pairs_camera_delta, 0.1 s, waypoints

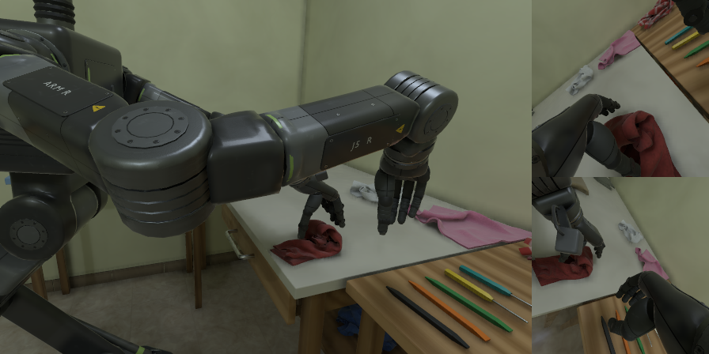R 204 75 519, -4 96 26, 41 -23 88, 37, tips 15 21 124, 21 73 125, 4 73 125, -12 73 122, -28 75 109. L 131 119 705, 1 96 28, -86 16 -49, 96, tips 15 12 123, 21 -106 124, 4 -107 125, -13 -107 122, -28 -104 103. Base. Camera 1139, 4 -96 -26

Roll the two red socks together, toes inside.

R: position x=+0 y=+0 z=+0 rotation rx=+0.0 ry=-0.7 rz=-0.3 grip=-1 thumb thumb_x=+0 thumb_y=+0 thumb_z=+0 index index_x=+0 index_y=+0 index_z=+0 middle middle_x=+0 middle_y=-1 middle_z=+0 ring ring_x=+0 ring_y=-1 ring_z=+0 little little_x=+0 little_y=+0 little_z=+0 | L: position x=-8 y=+6 z=-6 rotation rx=+2.3 ry=+0.7 rz=-3.1 thumb thumb_x=+0 thumb_y=+0 thumb_z=+0 index index_x=+0 index_y=+0 index_z=+0 middle middle_x=+0 middle_y=+0 middle_z=-1 ring ring_x=+0 ring_y=+0 ring_z=+0 little little_x=+0 little_y=-1 little_z=+0 | base forward=+0 left=+0 turn_left=+0.0
